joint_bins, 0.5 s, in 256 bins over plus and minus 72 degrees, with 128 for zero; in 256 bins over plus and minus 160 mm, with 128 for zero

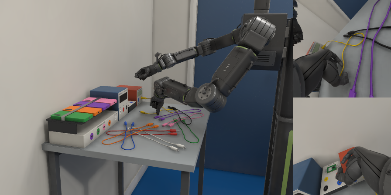R joints 67 40 -87 92 16 -38 141, 654 -91 983, 40 73 -55, 84 -53 -10, 6, tips 15 26 91, 15 53 92, 5 37 62, -8 34 55, -18 32 50. L joints 29 21 -46 89 49 -57 -38, 509 29 825, 18 2 -98, -30 95 -4, 11, tips 14 -22 97, 14 -55 98, 6 -37 57, -8 -35 51, -18 -34 46. Torso joints 784. Base. Camera 175 1392 1255, 27 -93 -24, -96 -28 1

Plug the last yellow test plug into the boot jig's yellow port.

128 128 128 127 128 128 128 20 128 128 128 128 128 128 128 128 128 128 128 128 128 128 128 128 128 128 128 128 128 128 188 127 144 126 128 125 128 128 128 131 128 128 129 128 128 129 128 128 128 128
